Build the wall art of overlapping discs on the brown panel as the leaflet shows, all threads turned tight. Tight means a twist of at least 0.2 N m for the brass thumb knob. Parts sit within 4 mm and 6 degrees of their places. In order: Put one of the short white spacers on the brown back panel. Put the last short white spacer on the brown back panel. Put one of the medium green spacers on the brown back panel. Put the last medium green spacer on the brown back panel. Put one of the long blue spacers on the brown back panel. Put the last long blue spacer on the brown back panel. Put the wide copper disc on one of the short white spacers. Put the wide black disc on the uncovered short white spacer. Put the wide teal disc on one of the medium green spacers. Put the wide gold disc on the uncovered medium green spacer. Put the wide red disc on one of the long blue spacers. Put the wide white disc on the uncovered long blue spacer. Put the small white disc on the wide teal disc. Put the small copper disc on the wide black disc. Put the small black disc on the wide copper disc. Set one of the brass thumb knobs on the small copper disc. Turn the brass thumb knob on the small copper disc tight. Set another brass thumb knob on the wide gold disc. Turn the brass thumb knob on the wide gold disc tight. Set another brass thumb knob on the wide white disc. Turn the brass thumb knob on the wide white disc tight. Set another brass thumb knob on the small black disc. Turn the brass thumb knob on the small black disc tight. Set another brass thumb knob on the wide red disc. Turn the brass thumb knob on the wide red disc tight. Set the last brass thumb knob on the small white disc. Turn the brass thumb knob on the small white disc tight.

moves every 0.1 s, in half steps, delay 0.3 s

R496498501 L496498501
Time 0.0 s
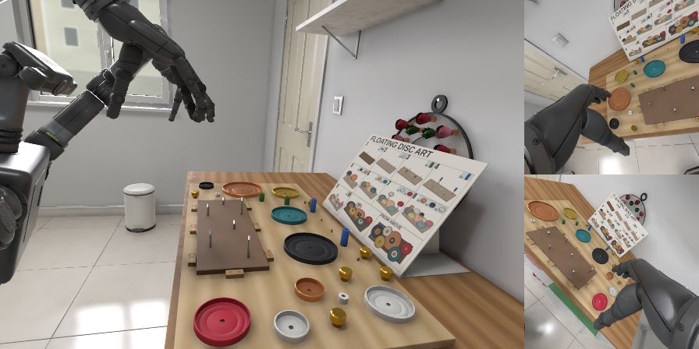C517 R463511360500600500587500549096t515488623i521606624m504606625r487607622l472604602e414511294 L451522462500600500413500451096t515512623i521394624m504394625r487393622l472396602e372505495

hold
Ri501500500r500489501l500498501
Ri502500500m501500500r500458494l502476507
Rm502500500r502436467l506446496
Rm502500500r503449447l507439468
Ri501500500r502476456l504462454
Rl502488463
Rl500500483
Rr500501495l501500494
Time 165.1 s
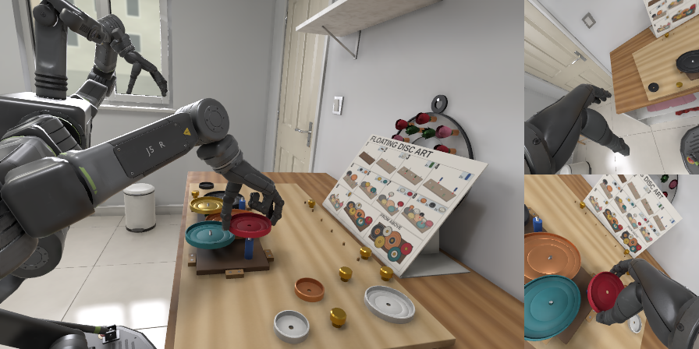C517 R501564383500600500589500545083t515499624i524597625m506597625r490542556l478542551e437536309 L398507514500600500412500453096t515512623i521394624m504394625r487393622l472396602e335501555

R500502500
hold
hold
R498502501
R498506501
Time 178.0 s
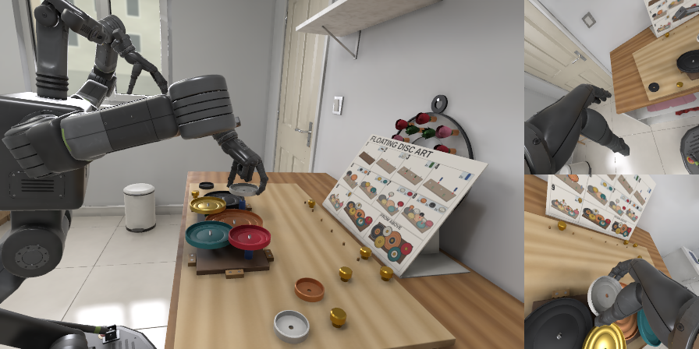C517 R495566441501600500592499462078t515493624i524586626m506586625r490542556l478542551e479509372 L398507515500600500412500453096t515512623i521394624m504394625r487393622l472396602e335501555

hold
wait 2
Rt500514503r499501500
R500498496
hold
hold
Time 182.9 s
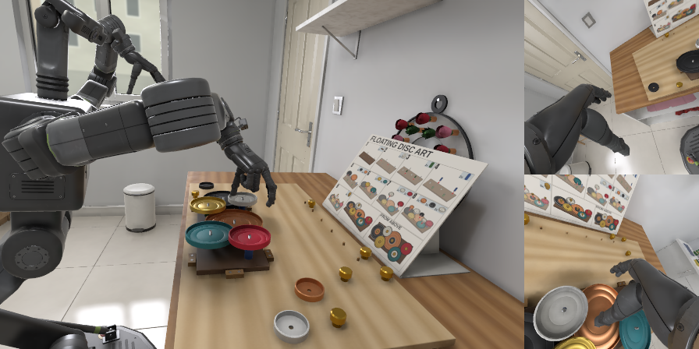C517 R501565419500600500589500454094t515492624i524601626m506601626r490540566l479539560e474512352 L398507515500600500412500453096t515512623i521394624m504394625r487393622l472396602e335502555

R528500391500522500500
R528498391499524498500
R528498391497524499500
R528498391498522501500
R528498391500520500500
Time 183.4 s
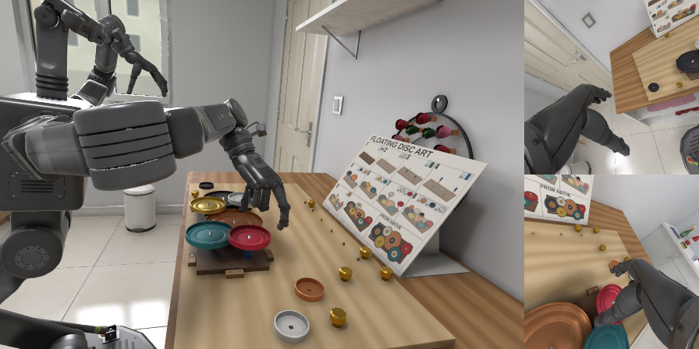C517 R508565391500600501578501438094t515492624i524601626m506601626r490540566l479539560e463519331 L398507514500600500412500453096t515512623i521394624m504394625r487393622l472396602e335502555

R528500391499520498500
R529504393499518498500
R527512396498516501500
R524534410498510501500
R518554429499506498500
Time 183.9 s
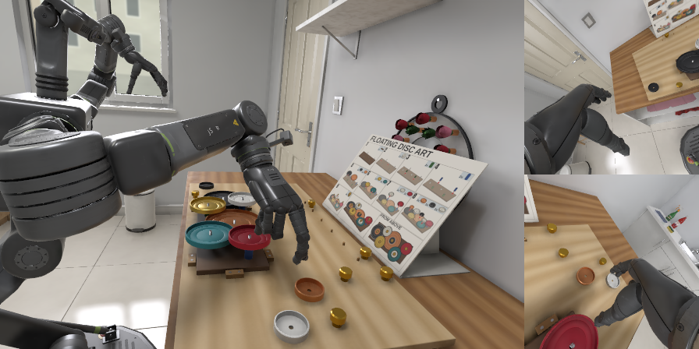C517 R515565363500600501565501424094t515492624i524601626m506601626r490540566l479539560e452527319 L398507514500600500412500453096t515512623i521394624m504394625r487393622l472396602e335502555

R510560458499502498500
R504550482
R501530497
R501514504
hold
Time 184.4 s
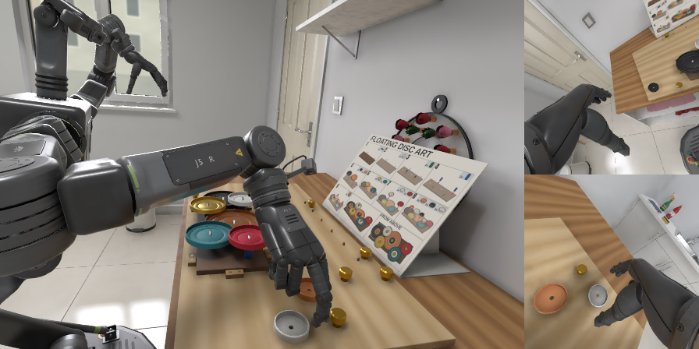C517 R521575342500600500558501419094t515492624i524601626m506601626r490540566l479539560e444533313 L398507514500600500412500453096t515512623i521394624m504394625r487393622l472396602e335502555

R499500503
hold
hold
hold
hold
hold
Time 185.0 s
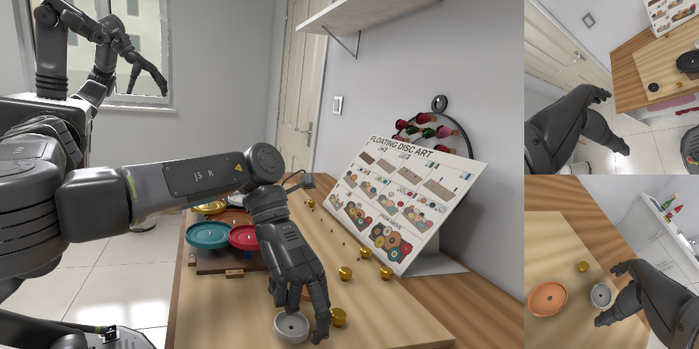C517 R521580341500600500558500419094t515492624i524601626m506601626r490540566l479539560e444533313 L398507514500600500412500453096t515512623i521394624m504394625r487393622l472396602e335501555

R500498504
R500498506
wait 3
R498512501t500506500i500495500m500495500
R498526501t500512500i500490500m500490500
R498532501t500512500i500490500m500489500
R498526501t500501500i500501500m500500499
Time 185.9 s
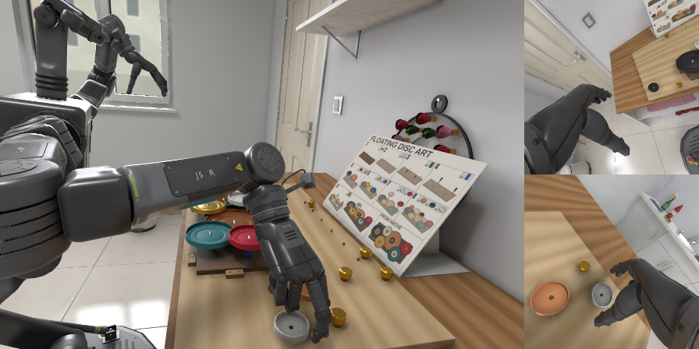C517 R521580342500600500558500419094t515493624i524601626m506601626r490540566l479539560e444533313 L398507514500600500412500453096t515512623i521394624m504394625r487393622l472396602e335501555

R498518501t500506501i500498500m500497500r500500499l500500499
R501508502t500502500m500496500r500501500l500499500
R501502502i500498499m500495500r500501500
Ri500497500m500497500r500500501
Rt500502500i500499500m500498500r500499500
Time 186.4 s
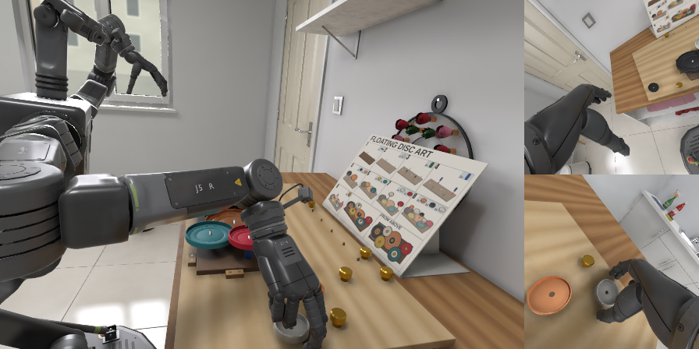C517 R521587341500600500558500419073t515504625i524592626m506592625r490540566l479539559e444534313 L398507514500600500412500453096t515512623i521394624m504394625r487393622l472396602e335501555

Rt500508500i499496500m500495499r500500498l500501498
Rt499500500i500501500m500499500r500500499l500501500
Ri500499500m500502500
Rr500500501
Rt500503500i500496500m500495500
Ri500496500m500495500
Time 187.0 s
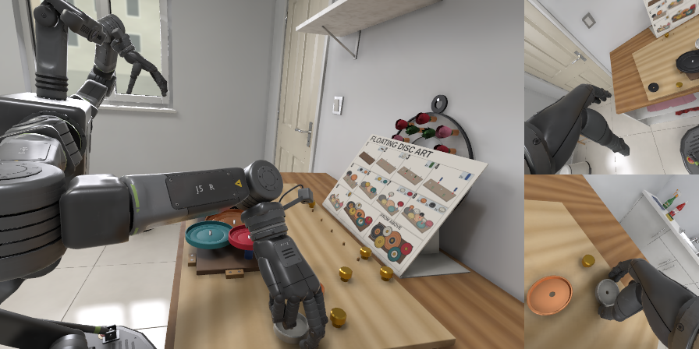C517 R521587342500600500558500419061t515510625i523588626m506585625r490540565l478539559e444534313 L398507514500600500412500453096t515512623i521394624m504394625r487393622l472396602e335501555

Ri500496500m500495500
Rt500504500i500496500m500495500
Ri500496500m500495500
Rt500503500i500495500m500495500
Rt500499500i500495500m501500500
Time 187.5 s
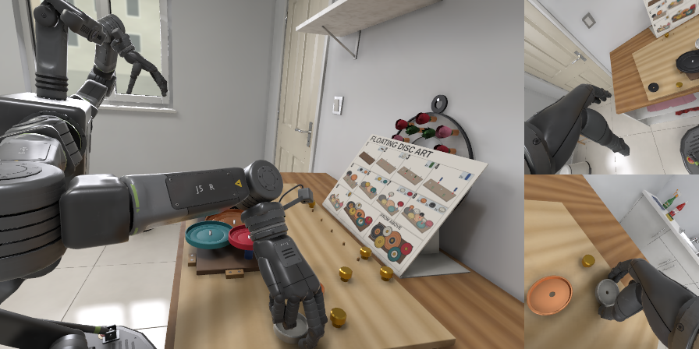C517 R521587342500600500558500419058t515510625i524584626m506583625r490540566l478539560e444534313 L398507514500600500412500453096t515512623i521394624m504394625r487393622l472396602e335501555

Ri500495500
Ri500495500m500501500
Rt500505499i500499499m499497499l501500499
Rt501512499i500497499m499494499r500500497l501500498
Rt501517498i499495499m500492498l501500497
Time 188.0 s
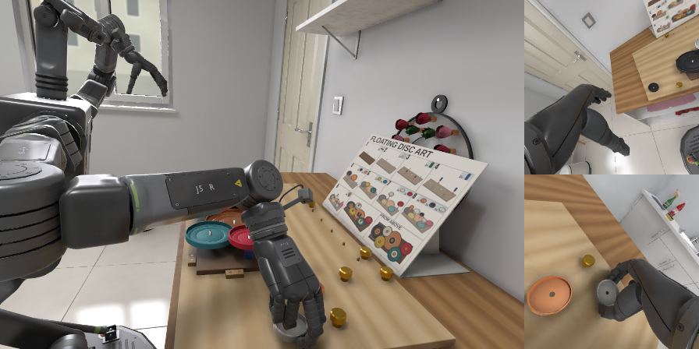C517 R521587342500600500558500419053t515511625i524578626m507580625r490540566l478539560e444534313 L398507514500600500412500453096t515512623i521394624m504394625r487393622l472396602e335501555

Rt501514499m500493499r500500497
Rt501515498i499492499m500492498r500500497l501500498
Ri499491499r500500497l500500498
Rl500500498
Ri499492499m500492499r500500497l500500498
hold
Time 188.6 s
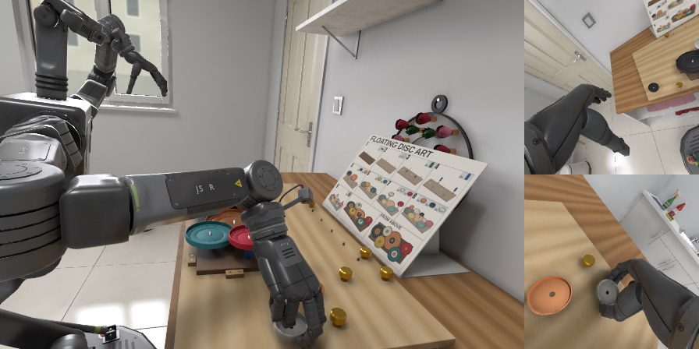C517 R521587342500600500558500419050t515513624i524578625m506578625r490540562l479540557e444534313 L398507514500600500412500453096t515512623i521394624m504394625r487393622l472396602e335501555

Rr500501497l500501498
R499494503
R499474503
R497448503r500501499l500501498
R491422510
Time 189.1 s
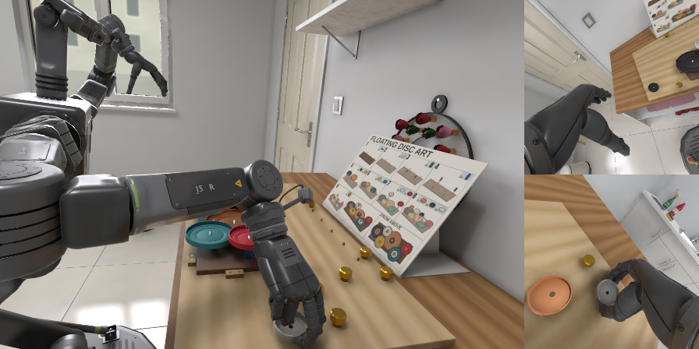C517 R521587342500600500558500419049t515513624i524577625m506578625r490540559l479540554e444534313 L398507514500600500412500453096t515512623i521394624m504394625r487393622l472396602e335501555

R484408521500502500500
R468414542t500515498r499501499
R456430559498502501500
R442456573
R439478578500502500500
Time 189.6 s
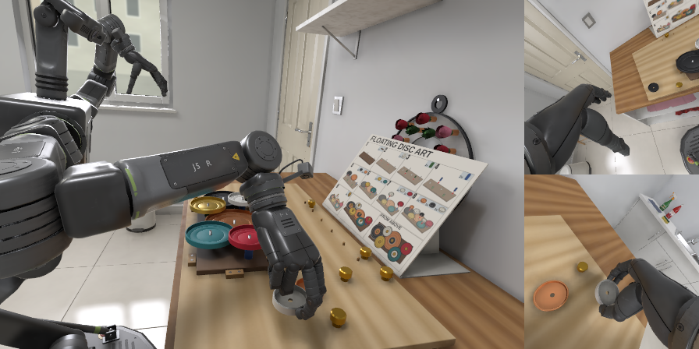C517 R519573343500600500558500418049t515513624i524577625m506578625r490542557l478541551e444533313 L398507514500600500412500453096t515512623i521394624m504394625r487393622l472396602e335501555

R449494564e518476515 Le502500499
R466498547501502502500e511472513
R472498534e508470510
R474500533e509470512
R473500531501502502500e509472512
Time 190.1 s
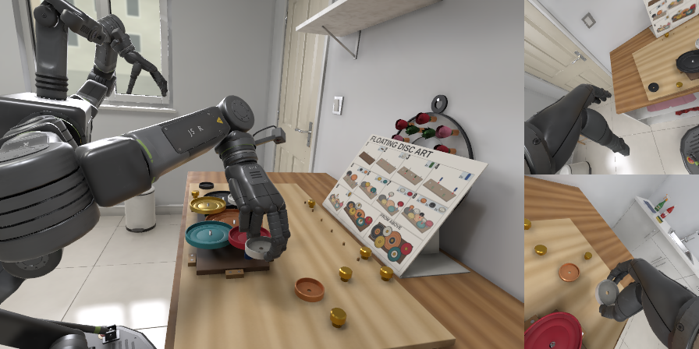C517 R506563360501600500557499418049t515513624i524577625m506578625r490542556l478541551e449529316 L398507514500600500412500453096t515512623i521394624m504394625r487393622l472396602e335501555

R464500546e516464520
R449498564500502500500e524452531
R438498581500502500500e534438547
R433500585e539436558
R434508582501502502500
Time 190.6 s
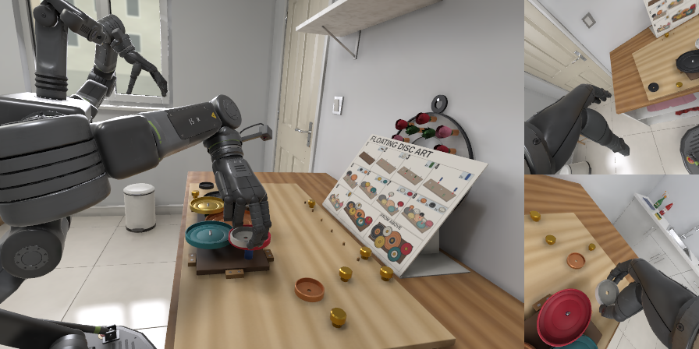C517 R499563369500600500555500417049t515513624i524577625m506578625r490542556l478541551e452521319 L398507514500600500412500453096t515512623i521394624m504394625r487393622l472396602e335502555

R439518576
R453528558
R474534533
R490530514
R497520503
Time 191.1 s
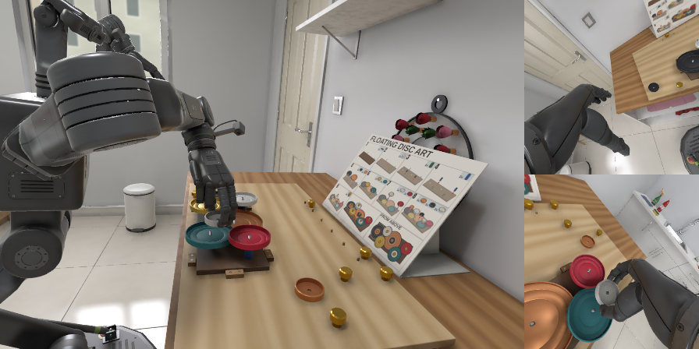C517 R482565389501600499554499416049t515513624i524577625m506578625r490542556l478541551e461507334 L398507514500600500412500453096t515512623i521394624m504394625r487393622l472396602e335501555

R500508500
hold
hold
hold
R500502500
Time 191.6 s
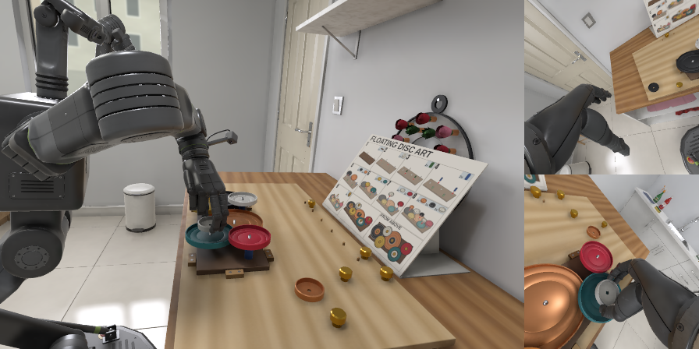C517 R479571393500600500554500416049t515513624i524577625m506578625r490542556l478541551e465506339 L398507514500600500412500453096t515512623i521394624m504394625r487393622l472396602e335501555

R497506499
R497506499
hold
hold
hold
hold
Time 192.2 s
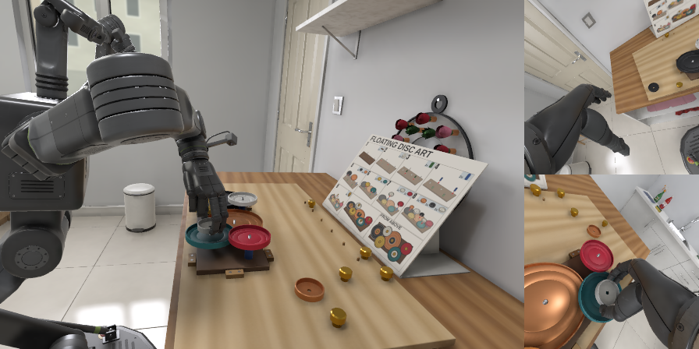C517 R479572393500600500554500416049t515513624i524577625m506578625r490542556l478541551e465507339 L398507514500600500412500453096t515512623i521394624m504394625r487393622l472396602e335502555

hold
hold
R501500497
hold
hold
Rt502515498m500491497r500501500
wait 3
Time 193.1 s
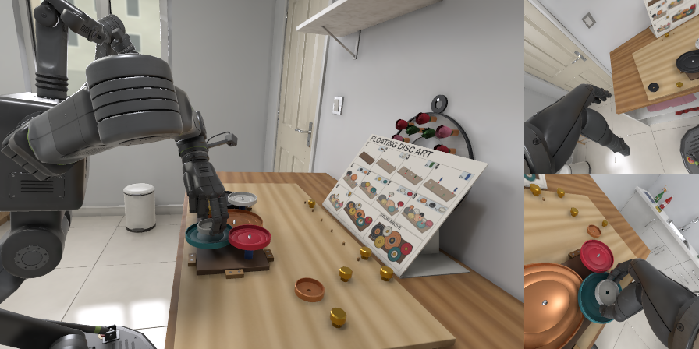C517 R479572393500600500554500416049t515513624i524577625m506578625r490542556l478541551e465507339 L398507514500600500412500453096t515512623i521394624m504394625r487393622l472396602e335501555

R498500501
R498502501
R498506501
R500510500
R500512500t500515498m500493498
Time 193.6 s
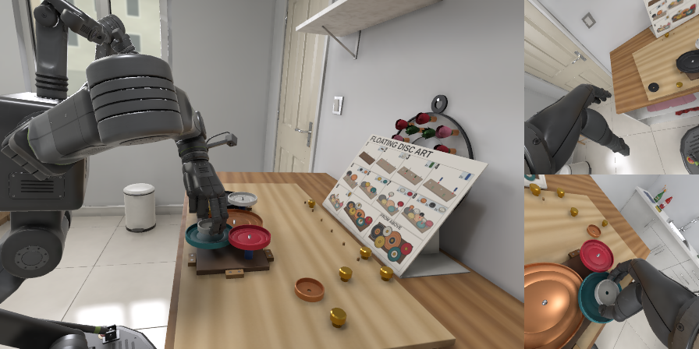C517 R479572393500600500554500416049t516513624i524577625m506577625r490543556l478541551e465507339 L398507514500600500412500453096t515512623i521394624m504394625r487393622l472396602e335501555

R500512500
R500510500
R500506500e500494504
Re499494503
hold
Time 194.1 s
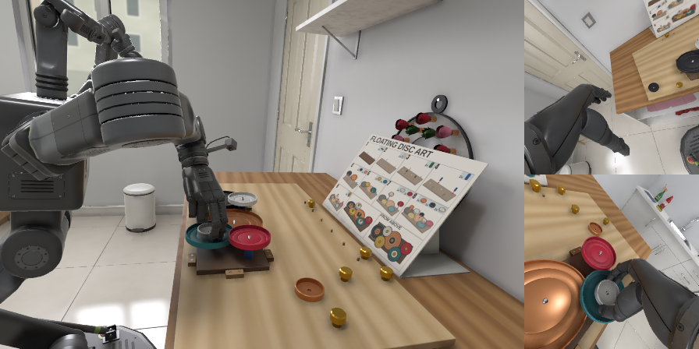C517 R479575393500600500554500416049t516513624i524577625m506577625r490543556l478541551e466508340 L398507514500600500412500453096t515512623i521394624m504394625r487393622l472396602e335501555

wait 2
Rt500509499i499496499m500496499
Rt500501500i500499500m500499500
R500498500t500499500i500501500m500501500
Rt500499500i500502500m500502500
Rt500498500i500502500m500502500
